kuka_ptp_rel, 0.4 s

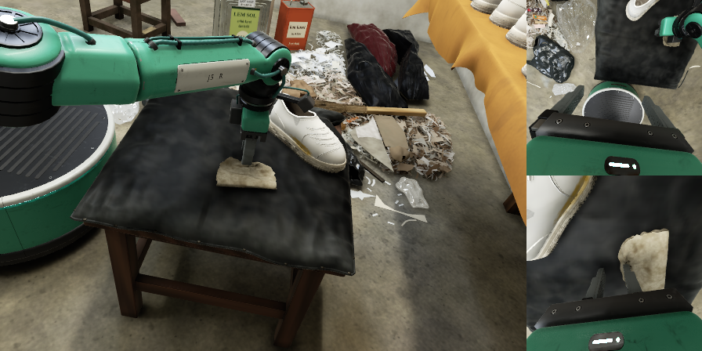R joints 72 22 -87 73 76 -82 40, 670 -98 456, -1 1 -100, 21 -98 -1, 34. L joints 103 31 -83 110 105 -98 81, 495 80 768, 0 0 -100, 0 -100 0, 110. Torso joints 280. Camera 732 -707 955, -2 74 -67, 97 17 16

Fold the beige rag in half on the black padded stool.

R: PTP_REL {A1 3.69, A2 1.49, A3 0.57, A4 2.81, A5 2.76, A6 -3.20, A7 0.85}
R: GRIP(67.5)
